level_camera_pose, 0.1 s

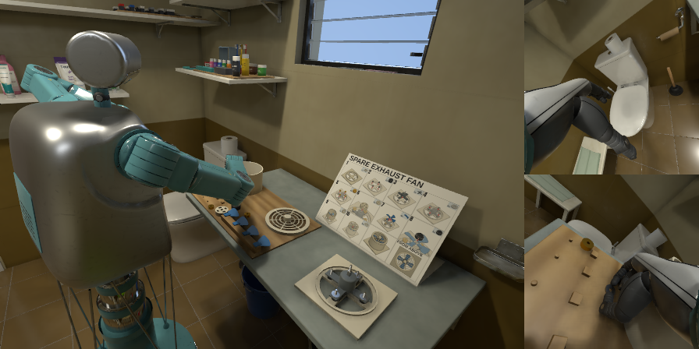R -151 624 1111, 0 100 1, -36 -1 93, 8, tips 17 30 106, 18 62 107, 6 44 73. L -540 470 1222, 0 100 0, -28 0 -96, 96, tips 15 12 123, 21 -106 124, 4 -106 125. Base. Camera 627, 2 42 91, 100 -4 0
R462656528500600501464499593008t500500500i500500500m500500500 L365618555500600500472500404096t500500500i500500500m500500500 B500500500

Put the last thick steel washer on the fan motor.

R462655528500600501464499593000t501504499i501497499m500500497
